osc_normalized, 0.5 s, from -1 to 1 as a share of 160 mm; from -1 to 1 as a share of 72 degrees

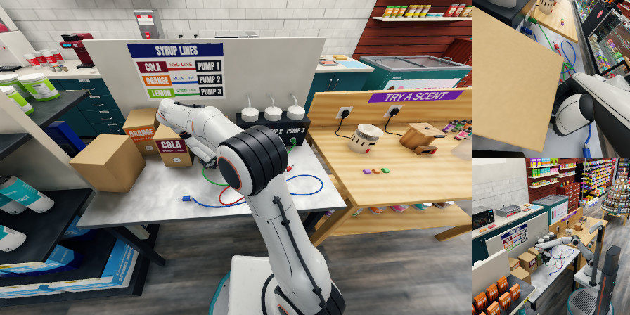R 543 326 63, 11 15 -98, -18 -97 -17, 12, tips 20 49 176, 35 83 178, 8 81 177, -14 61 79, -31 60 72. Base. Camera 23 163 622, 71 4 -70, 6 -100 0

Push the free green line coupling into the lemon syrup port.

[0.032, -0.001, 0.000, 0.000, 0.000, 0.000, 1.00, 0.000, 0.000, 0.000, 0.000, 0.000, 0.000, 0.000, 0.000, 0.000, 0.000, 0.000, 0.000, 0.000, 0.000, 0.000, 0.000, 0.000, 0.000]
